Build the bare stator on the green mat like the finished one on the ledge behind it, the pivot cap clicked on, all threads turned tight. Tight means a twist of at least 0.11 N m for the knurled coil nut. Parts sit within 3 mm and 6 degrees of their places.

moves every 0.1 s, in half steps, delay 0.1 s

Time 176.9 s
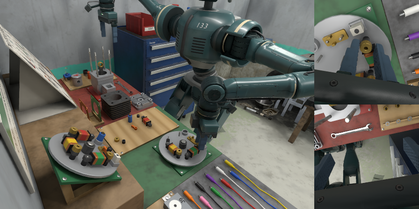C533 R446570509500600501438500578110e468512581 L546620380500600500517500401024e620552377

L501500502500392500500
L500500500500390500500
L500500500500388500500
L500500500500390500500
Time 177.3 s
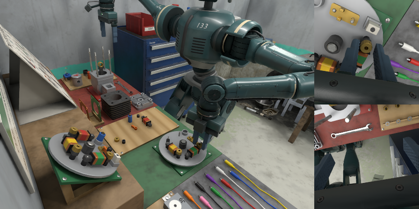C533 R446570509500600501438500578110e468512581 L546620380500600500589500455024e620552377

L500500500500390500500e502496499
Re498506501 L500500500500390500500
L500500500500390500500e499498498
L500500500500390500500
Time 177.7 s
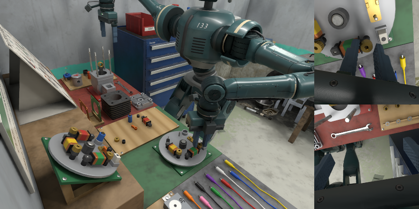C533 R446570509500600501438500578110e468512581 L546620380500600500593500536024e620552377

L500498500500390500500
L500502500500390500500
L500500500500400500500
L500500500500438500500
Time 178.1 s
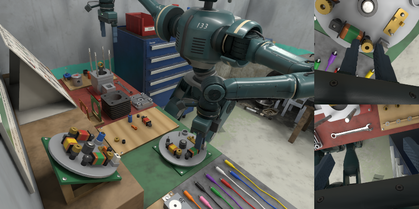C533 R446570509500600501438500578110e468512581 L546620380500600500539500592024e620553377

hold
hold
L500500500500500500500
hold
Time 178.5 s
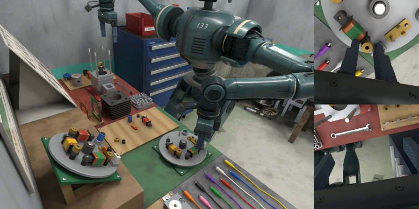C533 R446570509500600501438500578110e468512581 L546620380500600500530500595024e620553377

L500500500500502500476
L500500500500506500500
L500500500500518500500
L499500498500554500500e499494498
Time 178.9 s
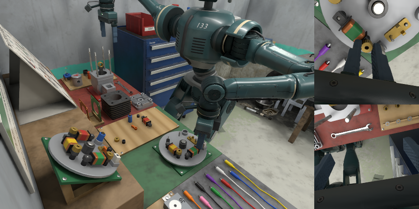C533 R446570509500600501438500578110e468512581 L546620380500600500536500593017e620553377

L500500500500590500500
L500500500500606500500
L500500500500610500500
L500500500500612500500
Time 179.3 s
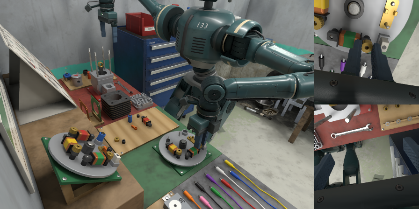C533 R446570509500600501438500578110e468512581 L546620380500600500585500553017e620552377

L500500500500610500500
Re502500499 L500500500500610500500e500494500
L500500500500612500500
L502500499500610500500
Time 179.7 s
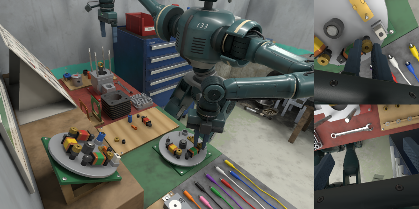C533 R446570509500600501438500578110e468512581 L546620380500600500593500463017e620552377

L502500499500610500500
L502500499500610500500
L502500499500610500500
Re501500502 L502500499500610500500e503494501
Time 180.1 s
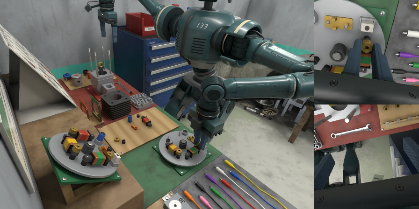C533 R446570509500600501438500578110e468512581 L546620380500600500535500406017e620552377

L502500499500610500500
L504500499500610500500
L504500499498610501500
L504500499498612501500
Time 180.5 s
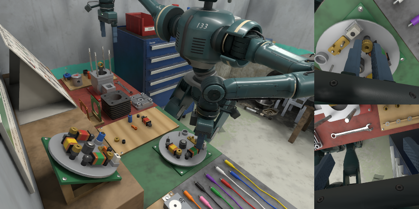C533 R446570509500600501438500578110e468512581 L546620380499600500454500411017e620552377

L503500497499610498500
Re501500502 L503500497499610498500e497494499
L503498497497610499500
L503498497498610501500
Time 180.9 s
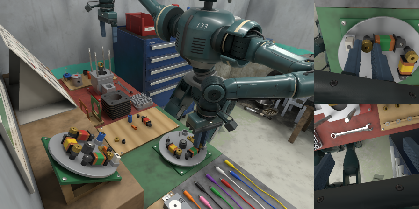C533 R446570509500600501438500578110e468512581 L546620380500600500403500475017e620551377

L501498497498610501500
L501498497497610499500
L501498497497610499500
Re501500502 L501498497500610500500e500494500
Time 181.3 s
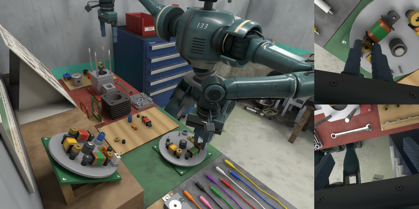C533 R446570509500600501438500578110e468512581 L546620380500600500417500555017e620552377

L501498497500610500500
L501498497498608501500
L499498498498600501500
L499498498498562501500
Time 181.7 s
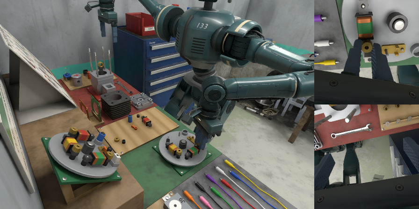C533 R446570509500600501438500578110e468512581 L546620380500600500481499598017e620551377

hold
hold
hold
L499498498499494498510
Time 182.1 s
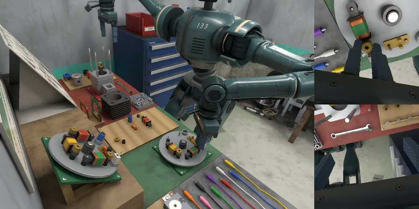C533 R446570509500600501438500578110e468512581 L546620380500600500491500600017e620551377

L499498498499482498507
L499498498498446501500
L503502501500410500500
Re501500502 L501502502500392500500e500496500
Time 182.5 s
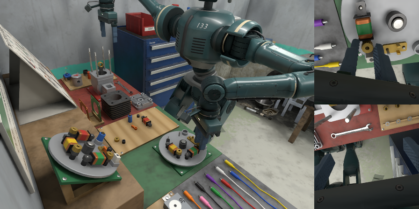C533 R446570509500600501438500578110e468512581 L546620380500600500454500589024e620552377

L500500500500388500500
L500498500500390500500
L500500500501390502500
L500500500501390502500
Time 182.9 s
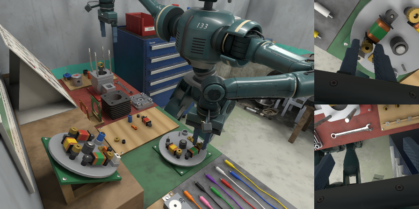C533 R446570509500600501438500578110e468512581 L546620380500600500403500525024e620552377

L500500500500390500500
L500500500500390500500e499496498
L500502500502390499500
L500500500500388500500
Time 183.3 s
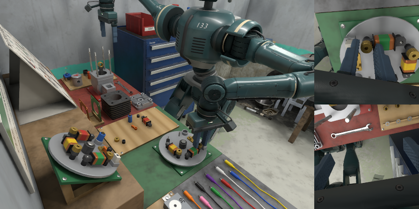C533 R446570509500600501438500578110e468511581 L546620380500600500417500445024e620551377

L500500500500390500500
L500500500500390500500
L500500500500390500500
Re502500499 L500500500500390500500e500494500
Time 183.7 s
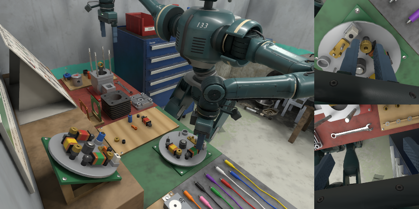C533 R446570509500600501438500578110e468511581 L546620380500600500485500401024e620552377

Re498508501 L500500500500390500500
L500498500500390500500
L501500502500390500500
L500500500500390500500
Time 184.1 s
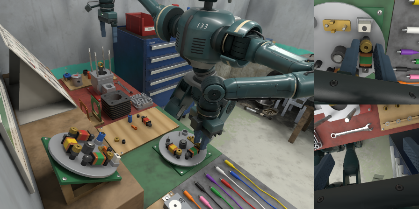C533 R446570509500600501438500578110e468512581 L546620380500600500563500423024e620552377

L500500500500390500500
L500500500500388500500
L500500500500388500500e502496499
L500500500500390500500
